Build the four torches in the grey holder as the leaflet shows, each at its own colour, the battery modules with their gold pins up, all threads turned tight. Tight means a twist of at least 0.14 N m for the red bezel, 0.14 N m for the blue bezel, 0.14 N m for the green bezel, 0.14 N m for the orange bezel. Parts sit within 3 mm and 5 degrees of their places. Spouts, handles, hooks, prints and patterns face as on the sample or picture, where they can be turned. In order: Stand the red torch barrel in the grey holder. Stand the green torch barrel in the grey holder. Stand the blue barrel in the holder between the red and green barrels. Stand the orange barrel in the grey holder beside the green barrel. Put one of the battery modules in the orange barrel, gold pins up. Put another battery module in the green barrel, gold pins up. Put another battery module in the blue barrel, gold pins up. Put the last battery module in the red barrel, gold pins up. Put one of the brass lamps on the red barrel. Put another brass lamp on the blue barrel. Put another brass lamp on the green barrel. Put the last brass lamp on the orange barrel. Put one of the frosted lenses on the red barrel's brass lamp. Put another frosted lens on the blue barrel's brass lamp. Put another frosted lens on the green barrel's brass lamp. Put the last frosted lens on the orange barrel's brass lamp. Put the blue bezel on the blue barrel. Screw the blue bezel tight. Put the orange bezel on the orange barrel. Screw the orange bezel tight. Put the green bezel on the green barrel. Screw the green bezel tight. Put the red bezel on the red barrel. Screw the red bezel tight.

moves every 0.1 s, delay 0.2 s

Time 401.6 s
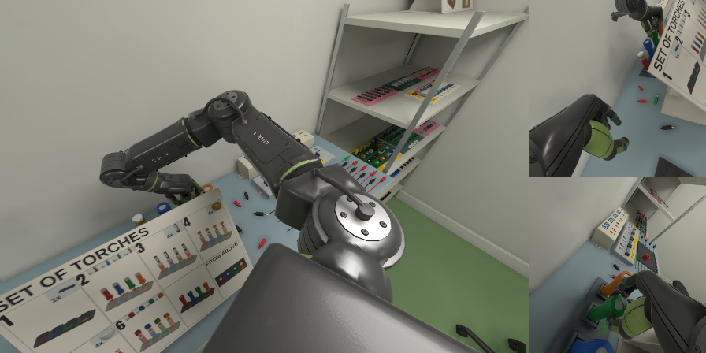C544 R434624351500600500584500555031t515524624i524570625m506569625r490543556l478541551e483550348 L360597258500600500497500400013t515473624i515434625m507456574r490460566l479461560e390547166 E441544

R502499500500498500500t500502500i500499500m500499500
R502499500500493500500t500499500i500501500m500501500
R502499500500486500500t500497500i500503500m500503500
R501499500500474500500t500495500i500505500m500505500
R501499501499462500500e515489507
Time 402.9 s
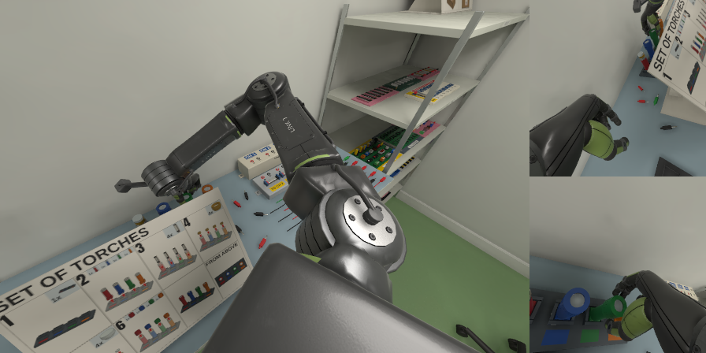C544 R435623352500600500475500597042t514518624i524575625m506576625r490541562l478540556e505543356 L360597258500600500497500400013t515473624i515434625m507456574r490460566l479461560e389547166 E441544

R501499500500486500500
R500499500500495500500r500500502
Rl501500501
Rr500499501l501499501
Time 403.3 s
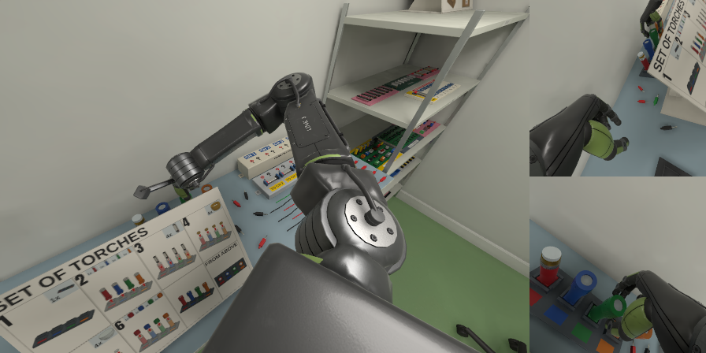C545 R434623352500600500439500579042t514518624i524575625m506576625r490541564l478540558e516544357 L359596258500600500497500400013t515473624i515434625m507456574r490460566l479461560e389547166 E441544

hold
hold
R502499499t501505500i500495500m500495500
hold
Rt500505500i500494500m500495500
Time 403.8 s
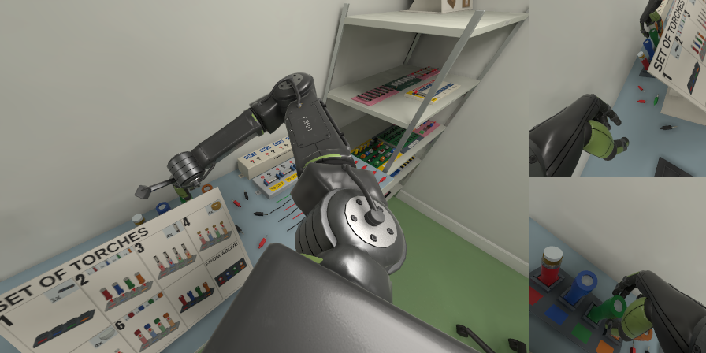C544 R434623352500600500438500579042t514518624i524575625m506576625r491540566l479539560e517544358 L360597258500600500497500400013t515473624i515434625m507456574r490460566l479461560e389547166 E441544

R501499499i500498500m500498500
R501499499500501500500t501514497i499493498m500494498r500500498l500501498
R501499499500503500500t501515496i499492498m500494498r500500497l501500497
R501499499500513500500t501513497l501500497
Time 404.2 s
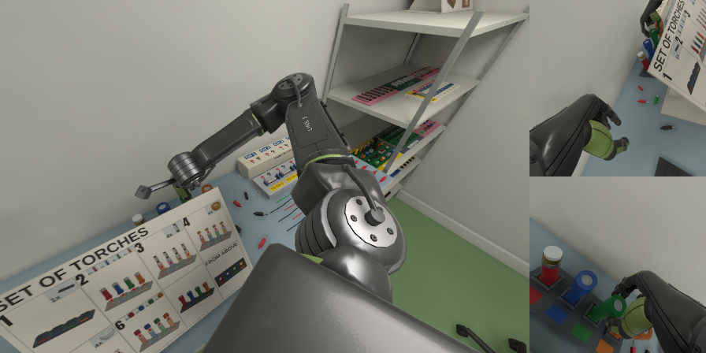C544 R435623352500600500438500579033t515522624i524571626m506570625r491540566l479539560e517544358 L359597258500600500497500400013t515473624i515434625m507456574r490460566l479461560e389547166 E441544

R501499499500526500500t502514497i499490498m500493498r500500497l501500497
R501499499501537500500t502513497i499491498m500494498r500500497
R500499499501545500500t502512498i499492499m500495499l500500498
R500499499501548500500r499500497l500500498
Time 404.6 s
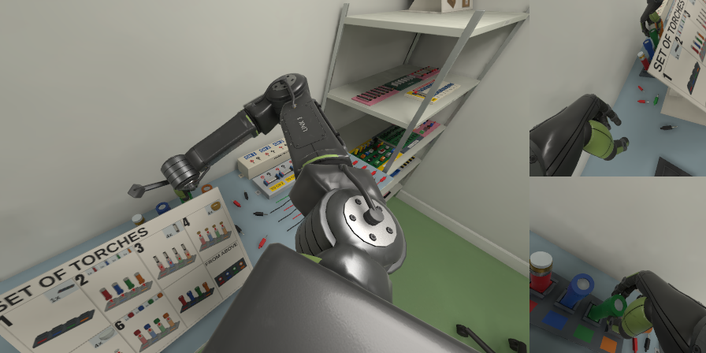C545 R435623352500600500456500590030t514525624i524570625m506569625r491540562l479539556e512545357 L359597258500600500497500400013t515473624i515434625m507456574r490460566l479461560e389547166 E441544

R500499499501548500500l500500498
R501500499500548500500t502511498i498494499m500496499r500501497l500501498
R501500499500549500500t502508498i499496499m500498499r500501498e469510487
R501500499501548499500t502506499m500499499r500501499l500501499e470502485
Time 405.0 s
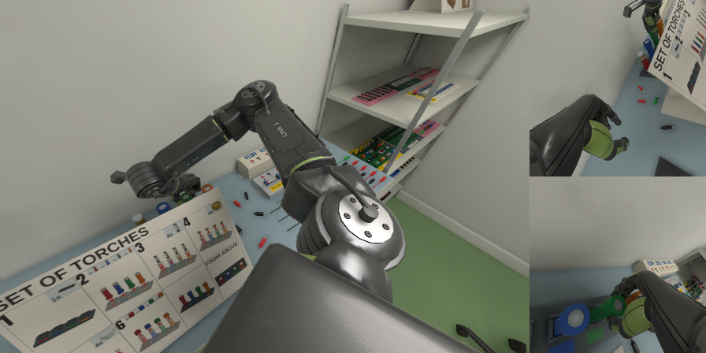C544 R435623352499600500524500597030t514524624i525569626m506569625r490540559l479539553e496547353 L360597258500600500497500400013t515473624i515434625m507456574r490460566l479461560e390547166 E441544

R501500499501546499500t502504499i499497499r499502500l500501500e473498485
R501500499500539500500m500499500r500501501l500500501e480497488
R501500500500529500500t502507499i499496499m500498500
R501499500500515500500t502509499i499495499m500497500
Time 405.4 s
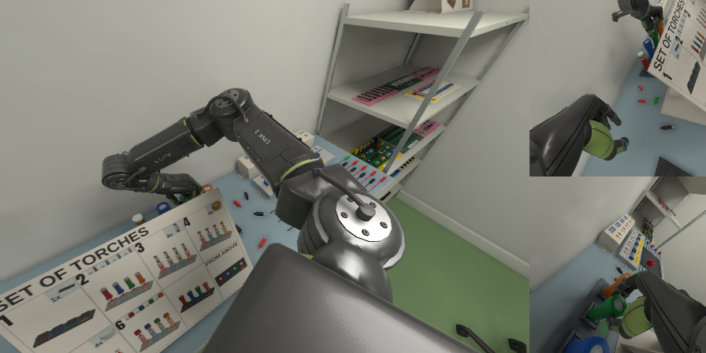C544 R435623351500600501583499556031t515523624i524570626m506569625r490541557l479541552e483549348 L360597258500600500497500400013t515473624i515434625m507456574r490460566l479461560e390547166 E441544

R502499500500505500500m500497499r500501499l500501499
hold
Rt502507498m500498499
Rt502506499i499496499m500499500
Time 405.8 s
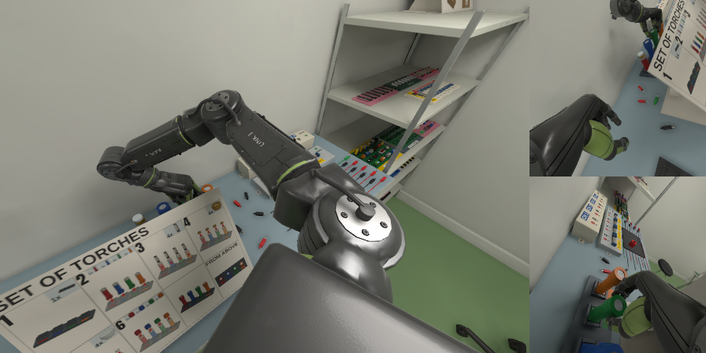C544 R435623351500600500595500531030t515524624i524570625m506569625r490542558l478541553e480549346 L360597258500600500497500400013t515473624i515434625m507456574r490460566l479461560e390547166 E441544

Rr500500501l501500501
Rt502507499
Rm500498499
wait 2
Rt501504500i500498500m500499500
R502499501500498501500t499500500i500501500m500500501
R502499501500494500500t500498500i500502500m500502500
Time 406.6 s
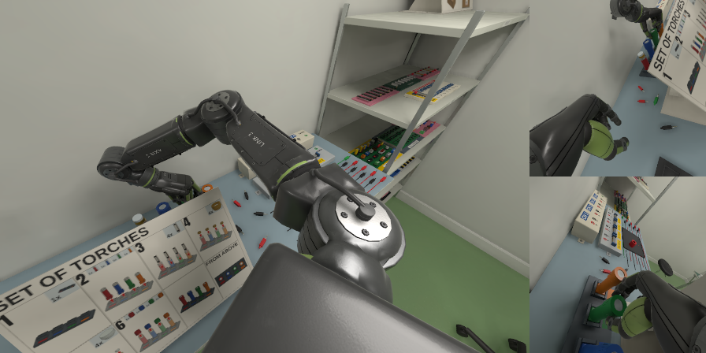C544 R435624351500600500595500531031t515523624i523570625m506569625r490542558l479541553e480549346 L360597258500600500497500400013t515473624i515434625m507456574r490460566l479461560e390547166 E441544

R501499500500487500500t500496500i500504500m500504500
R501499500500475500500t500496500i500504500m500505500
R502499501500465500500t500497500i500503500
R502499500500460500500m500503500r500499503l500499502
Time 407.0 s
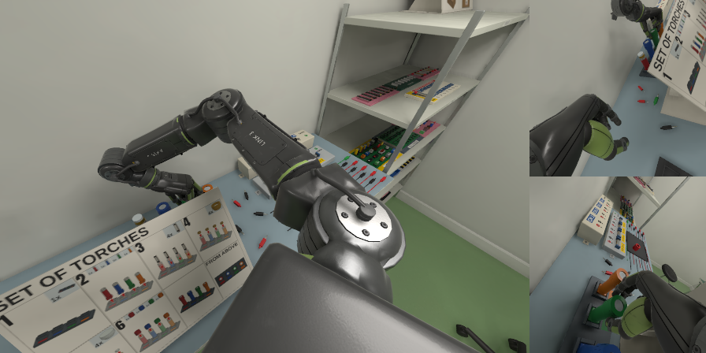C544 R435623351500600500591500541036t515521625i524572626m506571625r490542558l479541553e481548346 L360597258500600500497500400013t515473624i515434625m507456574r490460566l479461560e390547166 E441544

R501499500499459500500r500498504l499500503
R501499500499459500500
R501498501500461501500r500499503l500500502e521488508
R501498500500467500500l500500502
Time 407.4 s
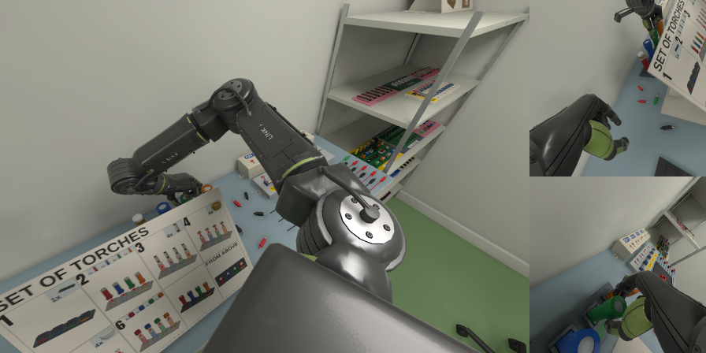C544 R435623352500600500554500584042t515518625i524575626m506575625r490541561l478541555e488544350 L360597258500600500497500400013t515473624i515434625m507456574r490460566l479461560e390547166 E441544

R501499499500475500500r500500503l501498503
R501499499500487500500
R501499500500496500500l500499501
R501499500l500500501
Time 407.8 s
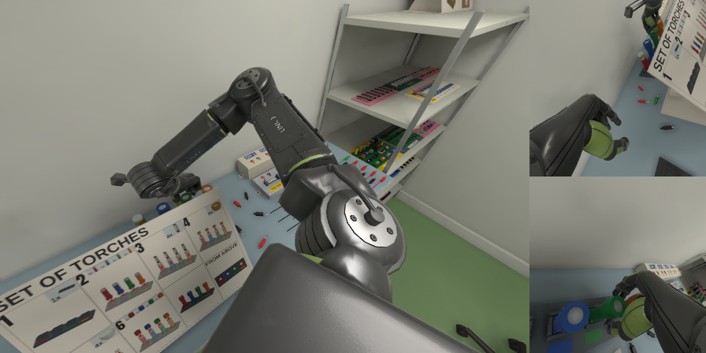C544 R434623352500600501506499600042t515518625i524575626m506576625r490540564l478540558e496541353 L360597258500600500497500400013t515473624i515434625m507456574r490460566l479461560e389547166 E441544

hold
Rt500506500i500495500m500495500
hold
R501499499t500505500i500495500m500495500
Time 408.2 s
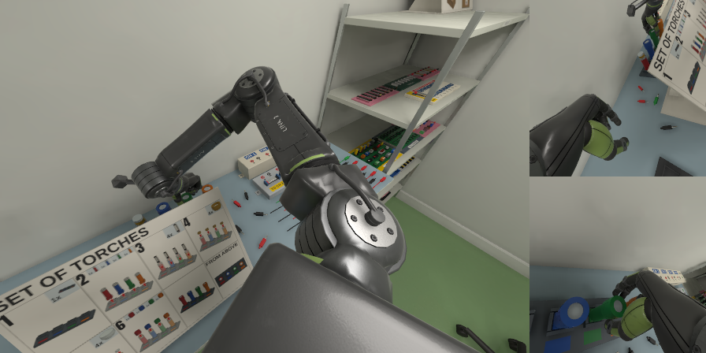C544 R435623352500600501502499600042t515518625i524575626m506575625r490540566l478539559e497540353 L360597258500600500497500400013t515473624i515434625m507456574r490460566l479461560e390547166 E441544

Rt500503499i500499499m500499499
R501499499t501512497i499495498m500496498r500500498l501500498
R501499499500501500500r500500497
R501499499500503500500t501509498l501500497
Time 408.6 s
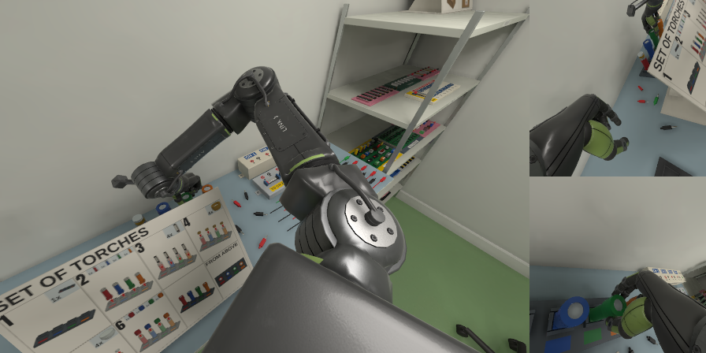C544 R435623352500600501503499600032t515523624i524571625m506570625r490540566l478539559e497540353 L360597258500600500497500400013t515473624i515434625m507456574r490460566l479461560e390547166 E441544

R501499499500515500500t501511498i499493499m500496499r500500497
R501499499500528500500t501514496i499491498m500494498r500500497l500500498
R500499499500540501500l500500498
R500499500501549500500t502515496i499490498m500493498r500500497l500500498
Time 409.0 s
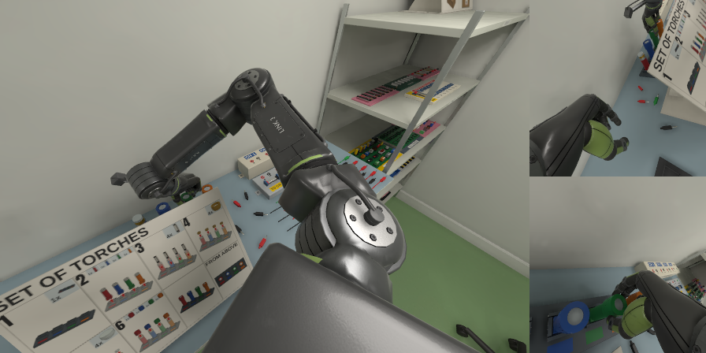C544 R435624351500600500519500598030t515525624i523571625m506569624r491540562l479539556e495541352 L360597258500600500497500400013t515473624i515434625m507456574r490460566l479461560e389547166 E441544

R501499500501552500500t503514497l500501498
R501499499501553500500t503517496i499490498m500493498r499501497l500501498
R501499499500553500500t503519496i499489498m500492498l500501498
R501499499500552500500t503520495l500501498
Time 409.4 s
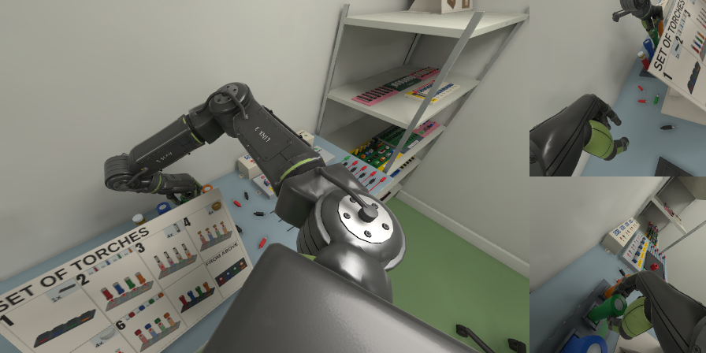C544 R435624352500600500580500560029t514524624i524570625m506568624r491540559l479540553e485546348 L360597258500600500497500400013t515473624i515434625m507456574r490460566l479461560e390547166 E441544

R501499500501552500500t503518495r500501499
R501499500501550500500t503515496i498492498m500494498l500501499e495511497
R501499501500542500500t503512497i498493498m500495498r500502499
R501499501500532501500t502510498i499494499m500496499
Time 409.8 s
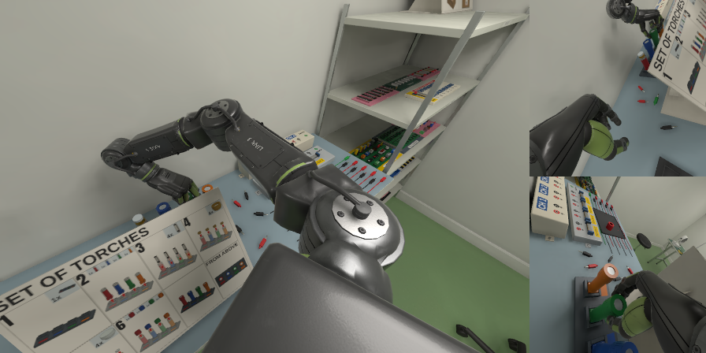C544 R434624351500600500599500484029t514525624i524570625m506569625r490541557l478541551e479553345 L360597258500600500497500400013t515473624i515434625m507456574r490460566l479461560e390547166 E441544

R501499500501517501500t502509498m500497499
Rt502510498
R501499500500500500500t502506499i499496499m500498500
hold
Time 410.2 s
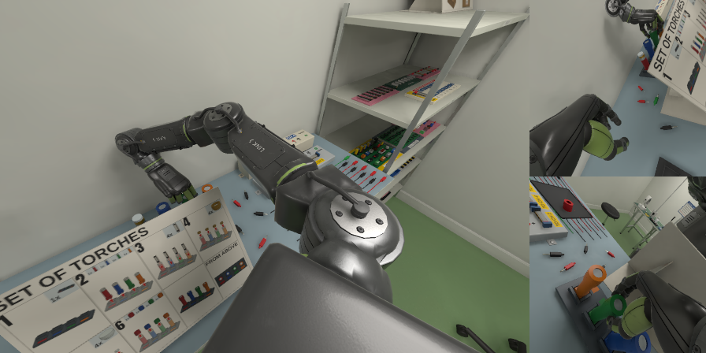C545 R434623351500600500585500447030t515524624i524570625m506569625r490543556l478542551e480555346 L360596258500600500497500400013t515473624i515434625m507456574r490460566l479461560e390547166 E441544

Rr500500501l501499501
Rt501505499i500497499m500498499
Rt500502500i500499500m500499500r499500500l500501500
R502499499500499500500t500499500i500501500m500501500r500500499l500501499
R502499499500493500500t500497500i500503500m500504500
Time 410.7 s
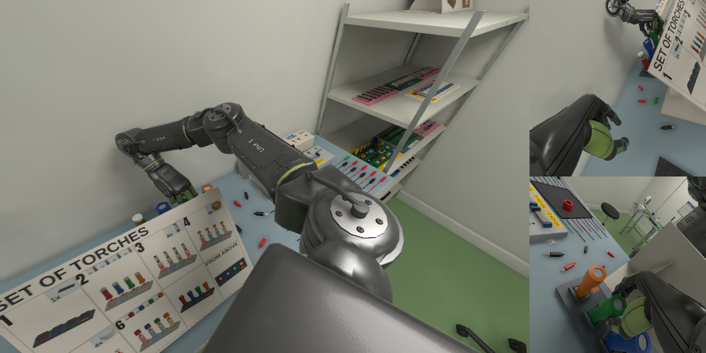C544 R434623351500600500585500448031t515524624i524571625m506569625r490543557l479541552e480555346 L360596258500600500497500400013t515473624i515434625m507456574r490460566l479461560e390547166 E441544

R502499500500484500500t500495500i500505500m500505500
R501499499500469500500i500504500m500504500
R502499499500456500500r500499502l500499502
R502498499500450500500m500501500r500497503
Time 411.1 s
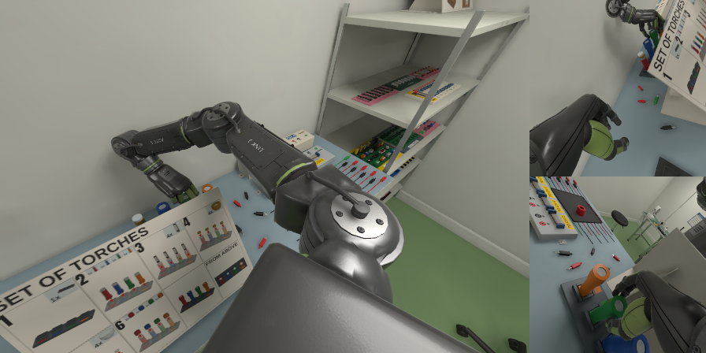C545 R434624352500600500593500464039t515519624i524575625m507573625r490543556l478542551e480555345 L360596258500600500497500400013t515473624i515434625m507456574r490460566l479461560e390547166 E441544

R502499500500450500500m500501500r500498506l501498505
R502499501499450500500l500499503e508483504
R502499501499451500500r500500503l501499505
R501498500499450500500r500500502
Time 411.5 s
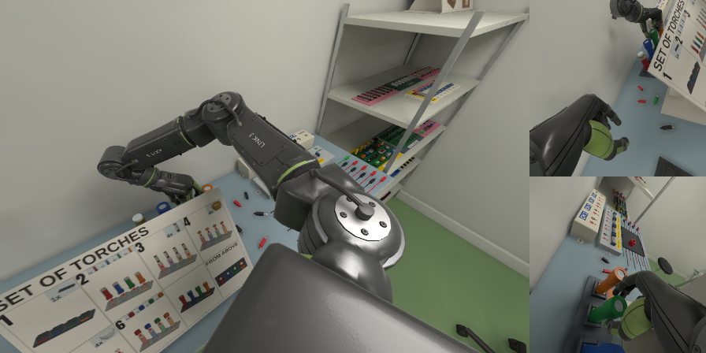C544 R435624351500600501592500538042t515518624i524576625m507575625r490540561l478540555e481550346 L360596258500600500497500400013t515473624i515434625m507456574r490460566l479461560e390547166 E441544

R501499500500452500500r500500502l501499503
R501499500500460500500r500500502
R502499499500470500500r500500502
R501499499500484500500
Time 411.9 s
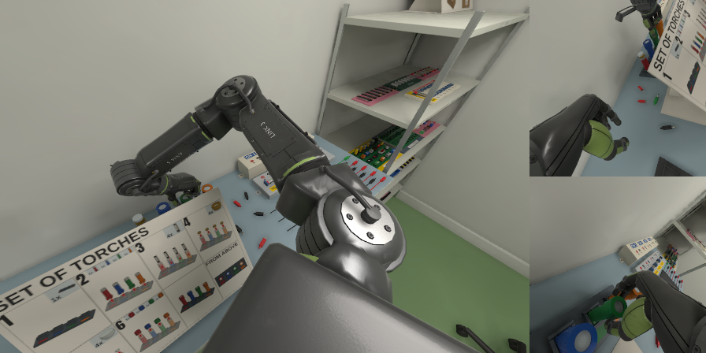C544 R434623352500600500543500590043t515518624i524576625m507575625r490540564l479539559e488544350 L360597258500600500497500400013t515473624i515434625m507456574r490460566l479461560e390547166 E441544

R501499500500495500500
hold
Rr500500501
R501499499t500505500i500495500m500495500
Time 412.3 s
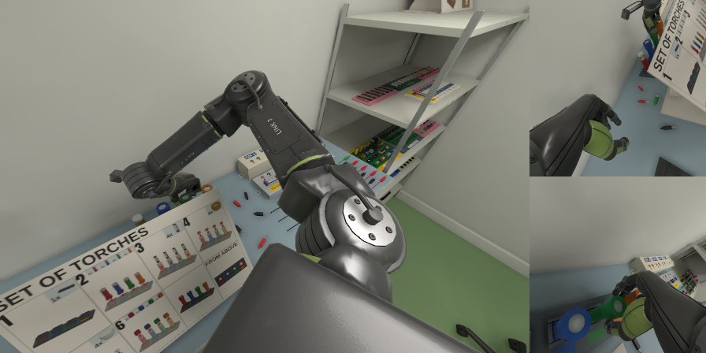C544 R434623352500600501522499597043t515518624i524576625m507575625r490540565l479539559e493542352 L360597258500600500497500400013t515473624i515434625m507456574r490460566l479461560e389547166 E441544

hold
Rt500505500i500495500m500495500
R501499499i499499500m500499500
Rt501513497i499495499m500496498r500501498l500500499
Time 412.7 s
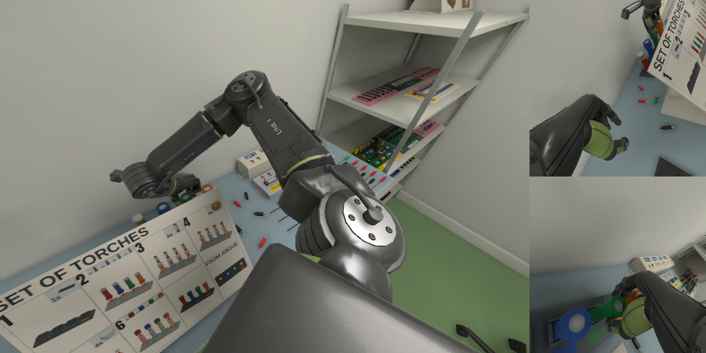C544 R434623352500600501523499597034t515522624i524571625m506571625r490540566l479539559e493542352 L360597258500600500497500400013t515473624i515434625m507456574r490460566l479461560e390547166 E441544

R501499499500501500500t502523493i499490497m499491496r500500497l500500497
R502499499500503500500t502523493i499489497m499490496r500500497
R501499499500513500500i499487497m500489497r500500497l501500497
R501499500500526500500t502520494i498488497r500500497
R501499500500538500500t502518495m500490497r500500497l501501498
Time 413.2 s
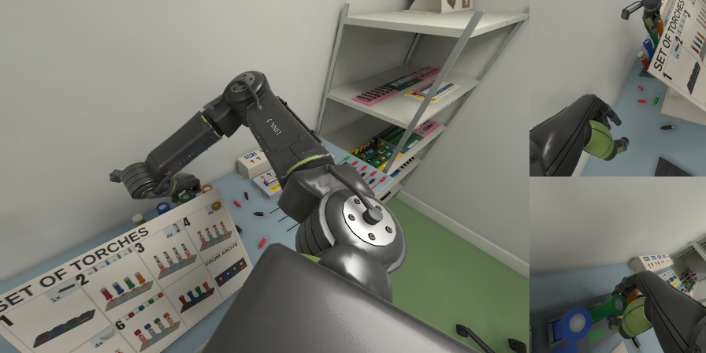C544 R435623351500600500525499597029t515526624i524570625m506570624r490540563l479539557e493542351 L360597258500600500497500400013t515473624i515434625m507456574r490460566l479461560e390547166 E441544

R501499500501544500500t502517496i498490498m499491498r500500497l500500498
R501499499501547500500t502515496i499492498m499493498l500500498
R501499499500548500500t502513497r500501497l500501498e482511490
R501500500500547500500t502512498i499494499m500495499
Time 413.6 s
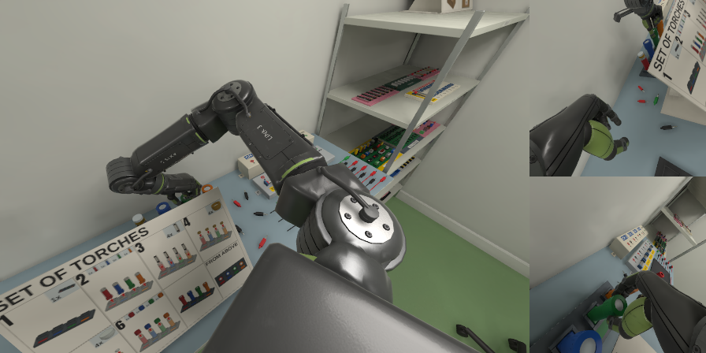C544 R435624351500600500570500571029t514525624i524570625m506569625r491540560l479540554e485546348 L360597258500600500497500400013t515473624i515434625m507456574r490460566l479461560e390547166 E441544

R501500500501547500500t502511498r499501498l500501499
R501500499501548500500t502511498i499495499m500496499r499501499l500501499e491508495 Le500501502
R501500499501547500500t502510498
R500499500500538501500t501509498i499496499m500497499r500502499l500501499
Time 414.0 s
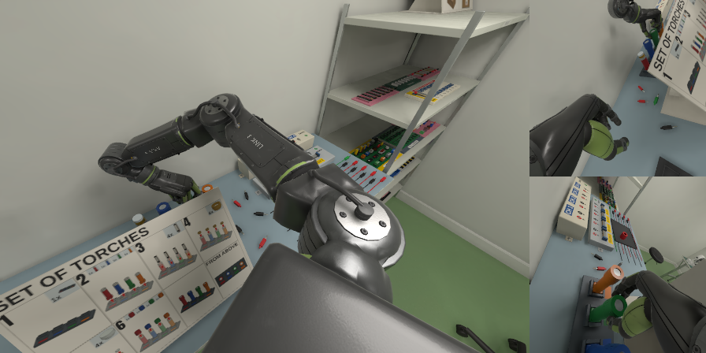C544 R435624351500600500600500506030t514524624i524570625m506569625r490541557l479541552e479552345 L360597258500600500497500400013t515473624i515434625m507456574r490460566l479461560e390547166 E441544

R501499500500528501500t501508498
R502500500500516500500
Rt501509498i500495499
R501499499t501512498i500494499m500495499
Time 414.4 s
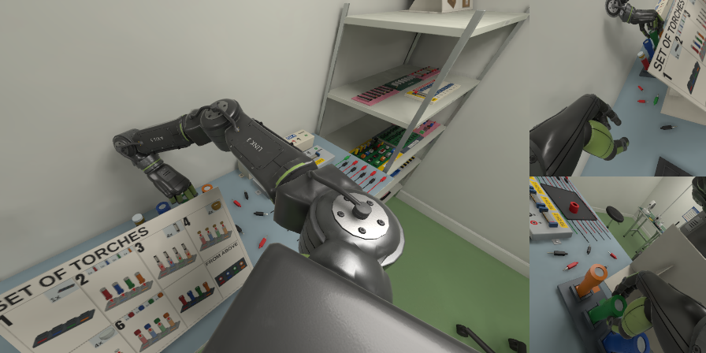C545 R434623351500600500586500449031t515524624i523570625m506569625r490543556l478542551e480554345 L360596258500600500497500400013t515473624i515434625m507456574r490460566l479461560e390546166 E441544

Rt502514497i499493499m500494498
hold
Rt501513497
Rt501507499i500497499m500497499
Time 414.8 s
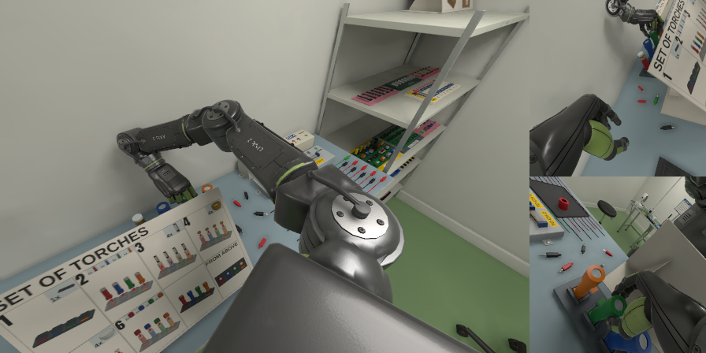C544 R434624351500600500584500445030t515524624i524570625m506569625r490543556l478542551e480554345 L360596258500600500497500400013t515473624i515434625m507456574r490460566l479461560e390546166 E441544

Rt500501500i501500500m500500501
R501499500500496500500t500498500i500502500m500502500
R501499500500489500500t500496500i500504500m500504500
R502499499500476500500t500496500i500505500m500505500
R503499499500461501500i500503500m500504500r500500501l500500501
R502499500500451501500r500498504l500498504e498486498
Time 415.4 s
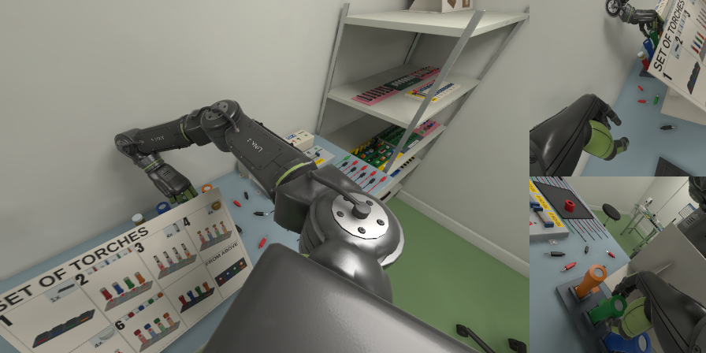C545 R434624351500600500588500452035t515521624i524572625m506571625r490543556l478542551e479554345 L360596258500600500497500400013t515473624i515434625m507456574r490460566l479461560e390546166 E441544

R502498501500448500500m500501500r500499503l500499503
R502498500500454499500r500498506l501498505
R502499500500463500500t500499500l500500503
R501499500500476500500r500500504l500500503
